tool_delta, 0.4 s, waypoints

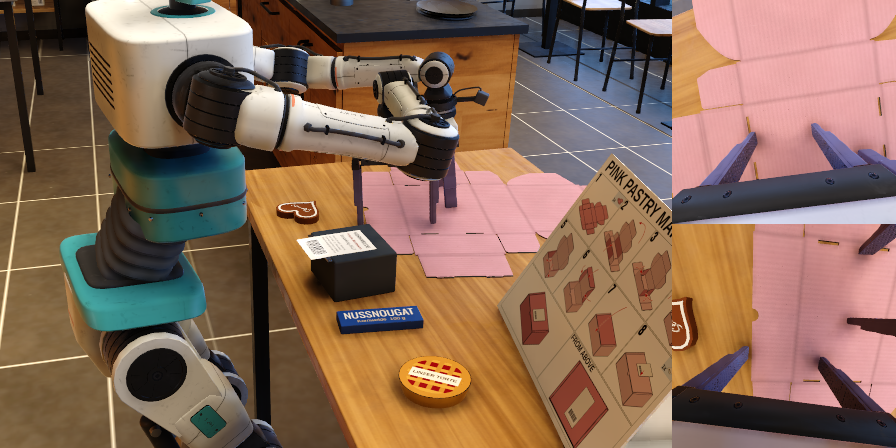R 128 694 1509, 7 100 0, 100 -7 -2, 128. L 239 695 1646, 14 99 1, 6 0 -100, 100. Base. Camera 1511, 1 43 90, 100 -1 0

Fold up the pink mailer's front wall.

R501515503499504500500 L498499519500500500501 B500500500
